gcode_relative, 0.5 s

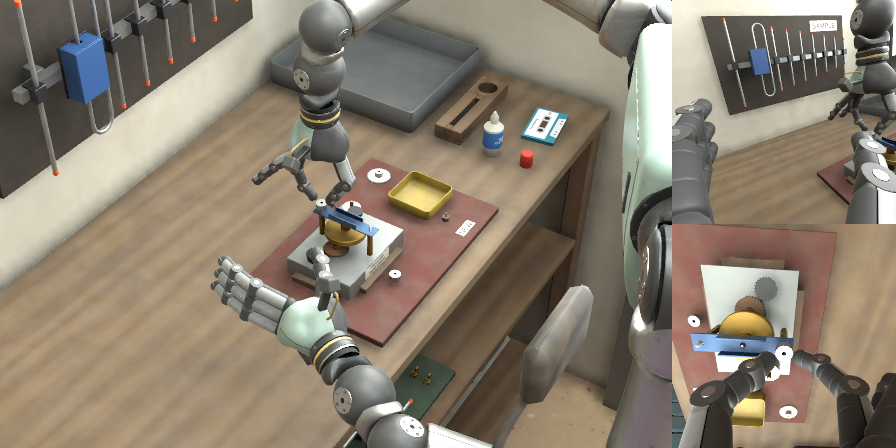R 568 -210 126, 0 0 -100, 96 -27 0, 15, tips 0 -17 145, 23 103 129, 0 16 147, -23 98 133. L 577 72 225, 66 -74 14, -70 -67 -24, 126, tips 0 76 145, 23 -74 147, 0 -74 147, -23 -74 147. Base. Camera 278 1133 1249, 15 -74 -65, -98 -19 -1

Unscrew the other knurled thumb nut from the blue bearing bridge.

T1 G91 G1 X-0.1 Y1.2 Z-5.8 A0.0 B0.0 C24.6 S0.0
T1 M100 (thumb) 0.0 3.6 -0.5
T1 M100 (middle) 0.0 -5.9 -0.3
